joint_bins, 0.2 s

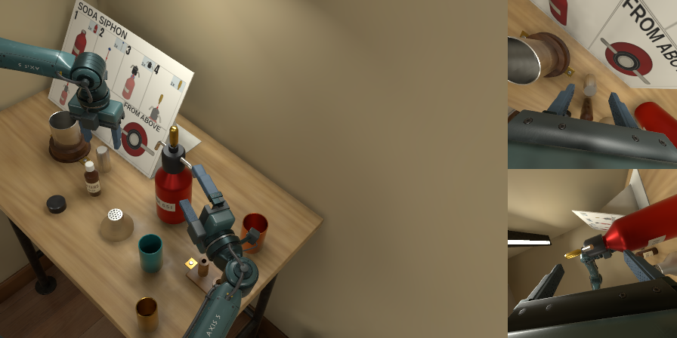R joints 46 9 -49 61 -44 55 6, 535 104 1039, 0 99 10, -17 10 -98, 110. L joints 73 71 -85 99 -97 79 76, 437 393 943, 2 0 -100, 73 -68 1, 63. Torso joints 461. Base. Camera 274 -410 1792, 41 51 -76, 86 -50 13

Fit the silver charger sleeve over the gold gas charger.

126 132 131 134 107 129 66 255 128 128 128 128 128 128 128 147 128 128 128 128
